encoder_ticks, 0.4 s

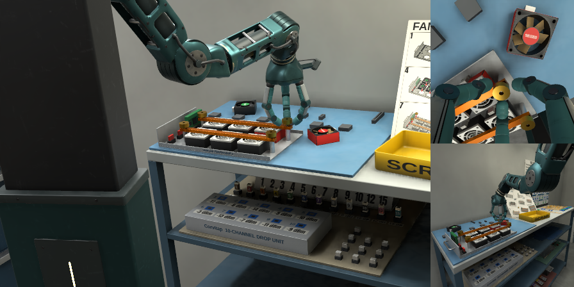R joints 40 24 76 30 -74 130, 482 -265 952, -2 0 -100, -99 -16 1, 32, tips 0 -25 152, 21 12 152, -21 12 152. Torso joints 833. Base. Camera -959 -509 1444, 90 27 -35, 25 -96 -11
2498,2323,2916,2385,1201,3528,32,0,-25,152,21,12,152,-21,12,152,833,0,0,2048

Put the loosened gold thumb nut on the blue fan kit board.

2449,2280,2984,2158,1320,3927,32,0,-24,153,22,12,152,-21,12,152,833,0,0,2048
